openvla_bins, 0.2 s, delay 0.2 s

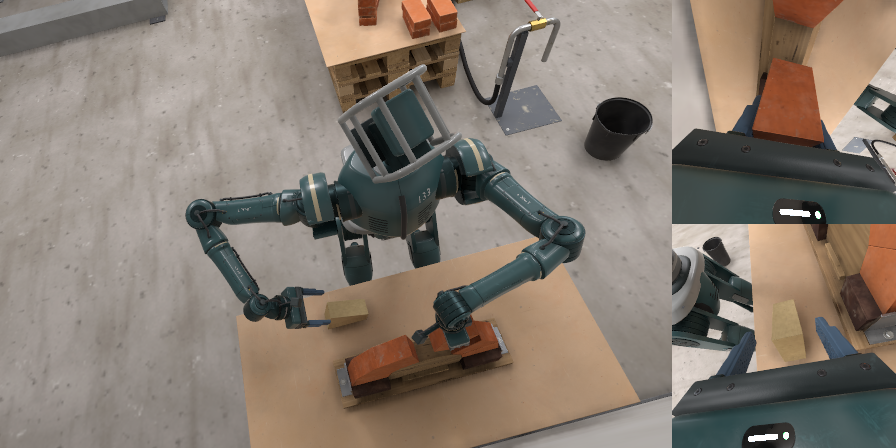R -40 249 1242, 84 10 53, 21 84 -50, 83. L 290 275 1054, 22 46 86, -23 -83 50, 54. Base. Camera 1338, -12 -49 -86

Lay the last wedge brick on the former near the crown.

128 128 128 128 128 128 192 128 128 128 128 128 128 102 128 128 128
